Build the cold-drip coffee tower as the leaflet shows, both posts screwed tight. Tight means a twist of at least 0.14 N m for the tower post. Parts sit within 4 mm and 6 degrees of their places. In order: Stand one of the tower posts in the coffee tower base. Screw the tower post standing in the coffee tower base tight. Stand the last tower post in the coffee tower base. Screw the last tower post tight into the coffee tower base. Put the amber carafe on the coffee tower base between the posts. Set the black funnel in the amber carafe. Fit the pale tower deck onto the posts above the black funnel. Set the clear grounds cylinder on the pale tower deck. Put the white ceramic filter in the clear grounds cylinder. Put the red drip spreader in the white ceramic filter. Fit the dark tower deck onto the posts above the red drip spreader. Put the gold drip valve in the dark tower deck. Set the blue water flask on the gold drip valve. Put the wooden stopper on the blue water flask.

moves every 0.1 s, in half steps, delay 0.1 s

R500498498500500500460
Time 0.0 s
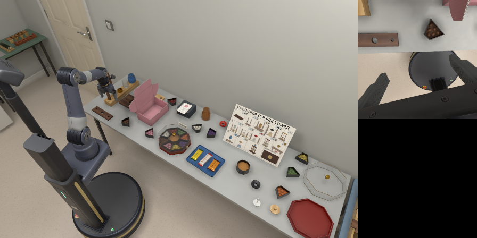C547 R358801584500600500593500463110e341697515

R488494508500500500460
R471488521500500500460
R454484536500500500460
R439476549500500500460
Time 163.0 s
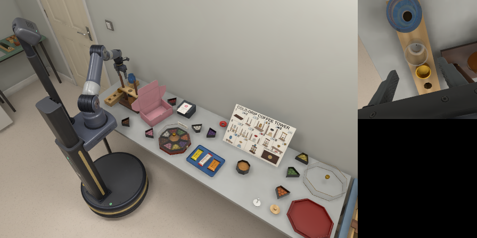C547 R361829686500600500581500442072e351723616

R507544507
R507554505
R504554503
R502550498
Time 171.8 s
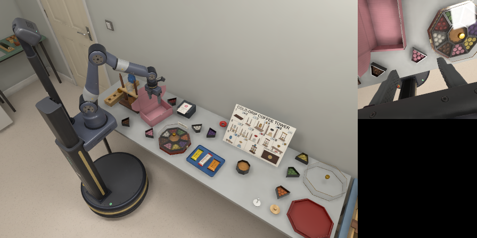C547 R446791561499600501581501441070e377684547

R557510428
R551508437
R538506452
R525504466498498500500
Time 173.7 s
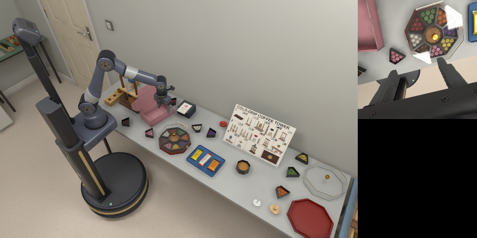C547 R461794543499600500581500442070e389690539

B498477500
B497472500
B496466500
B496461500
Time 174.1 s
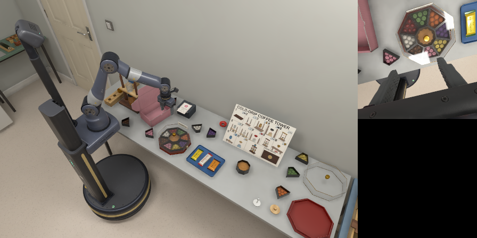C547 R468794537499600500581500442070e396690533

B495457500
B495452500
B494447500
B494444500
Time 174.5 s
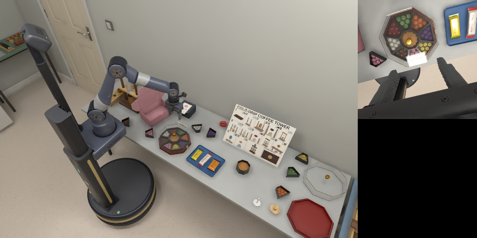C547 R482794524500600500581500442070e410690521

B493440500
B493436500
B493433500
B493431500
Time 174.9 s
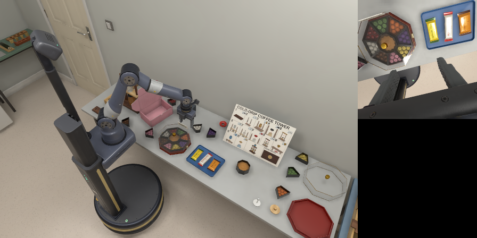C547 R501794506499600500581500442070e429690503

B492429500
B492428500
B492428500
B492426499
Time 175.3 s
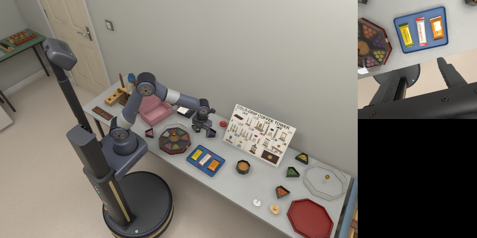C547 R524794486499600500581500442070e452690483

B492426499
B492425500
B492426500
B492428500
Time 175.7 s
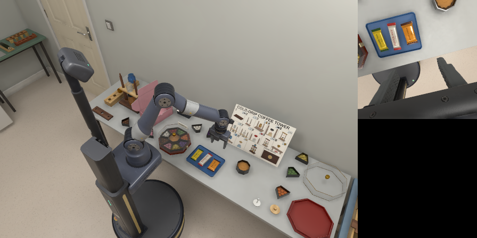C547 R548794464499600500581500441070e476690461

B492430500
B493433500
B493437500
B493439500
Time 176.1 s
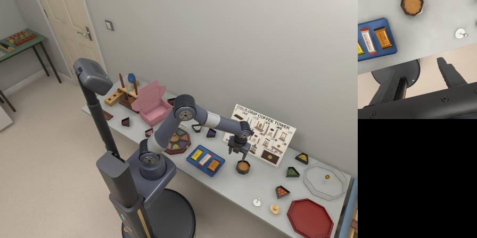C547 R571794443499600500581500441070e499690440

B494441500
B494446500
B495449500
B495454500
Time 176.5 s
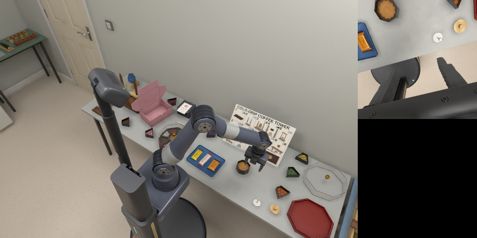C547 R589794426499600500581500441070e518690423

B496459500
B496465500
B496470500
B497476500
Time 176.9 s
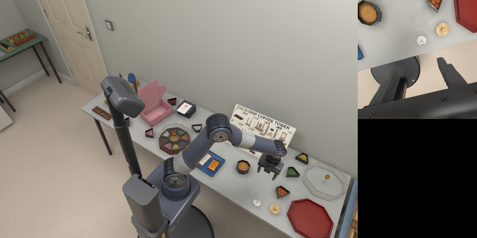C547 R603794414499600500581500441070e531690411

B498481500
B499487500
B499492500
hold
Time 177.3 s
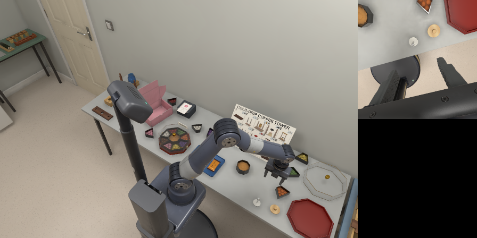C547 R610794408499600500581500441070e538690405

hold
hold
hold
hold
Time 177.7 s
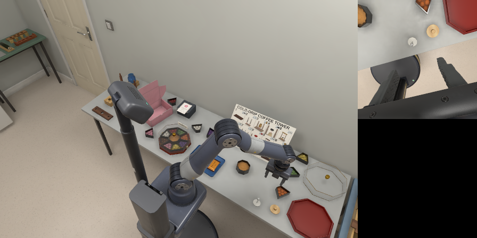C547 R610794407499600500581500441070e538690404

R498522502500500500466
R497546504
R495568505
R495580507
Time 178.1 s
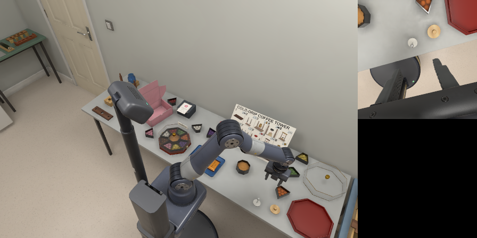C547 R610800408499600500581500441052e540692404

R495586507
R495590507
R495590507
R495584507
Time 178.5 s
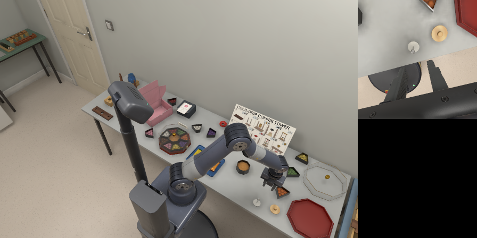C547 R609820409499600500581501441036e549699406

R495572505
R495558505
R497540504
R497528504
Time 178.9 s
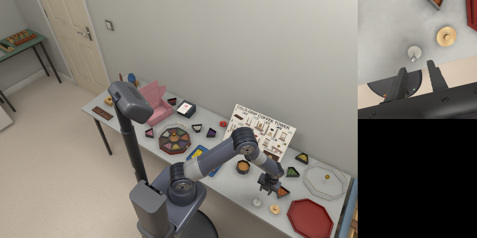C547 R608835411499600500581501441036e558707407

R498512502
hold
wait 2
R498500500
R494510499
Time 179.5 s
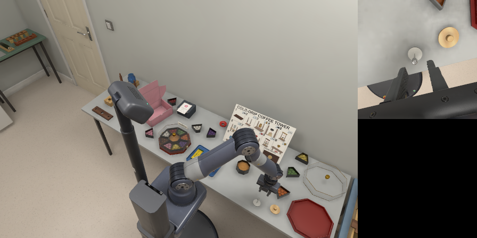C547 R608837411499600500581500441036e560709408

R486526497
R480544496
R481554494
R483556495
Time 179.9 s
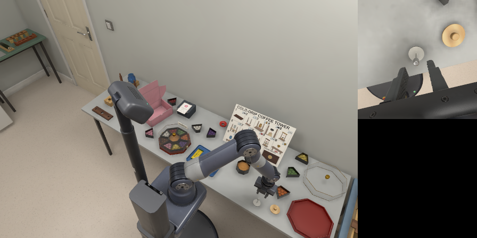C547 R605844410499600500581500441036e562712408

R490550498
R496542499
R500530500
R500516500
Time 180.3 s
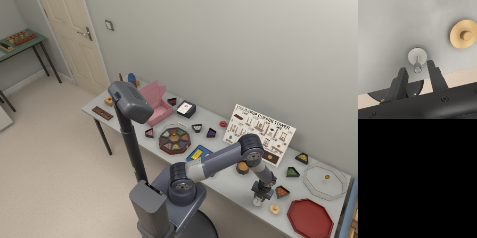C547 R603855410499600500581500441036e567719408

hold
R498500500
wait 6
R500498500500500498464
hold
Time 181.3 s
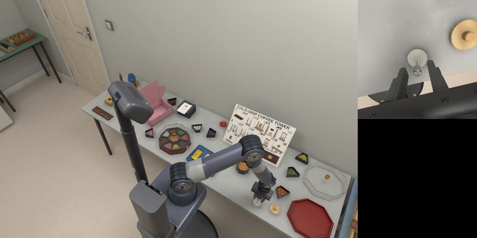C547 R603856410499600500581500441036e568721408

hold
hold
hold
hold
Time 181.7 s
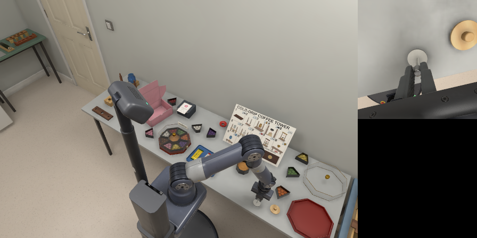C547 R603856410500600500581500441013e568720408

R498484500
R498458500
R498430498
R498408498
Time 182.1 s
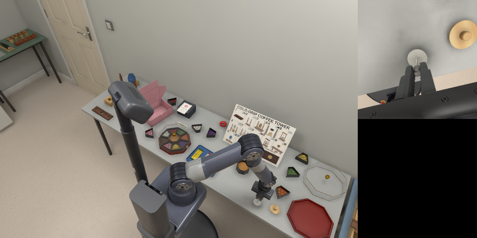C547 R603852410500600500581500441012e566717408

R498396502
R493394505
R485406515
R472420527
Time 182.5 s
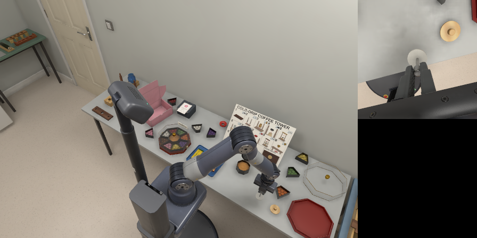C547 R603831410500600500581500441012e554703407

R459438543
R444452558
R433464571
R429472574
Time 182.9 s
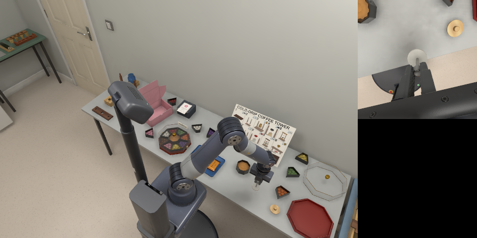C547 R594817419500600500581499441012e541693411

R428472578
R428472578
R426472577
R428474576
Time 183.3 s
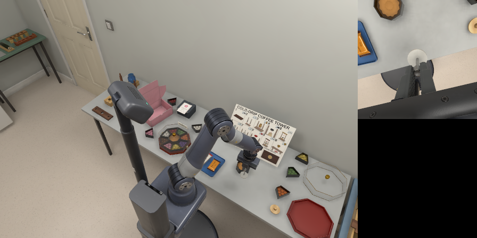C547 R579811436501600499581499441012e529686417

R428474578
R428472578502502502500
R428472576
R428472576
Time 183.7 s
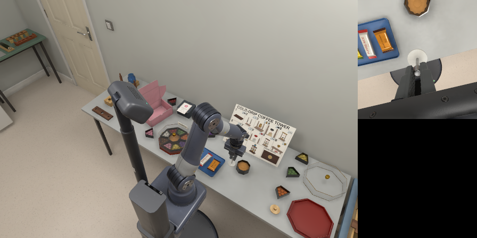C547 R563805452500600499581499441012e517683421

R428472578
R427472580
R430472578
R430472576
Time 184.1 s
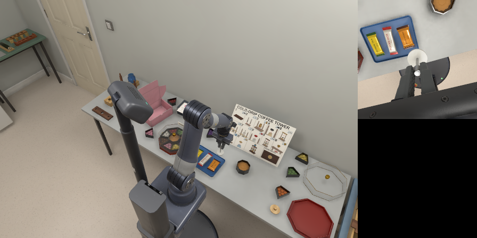C547 R547799469500600499580499441012e508681423

R430472578
R429474580502502500500
R430474578
R430472576
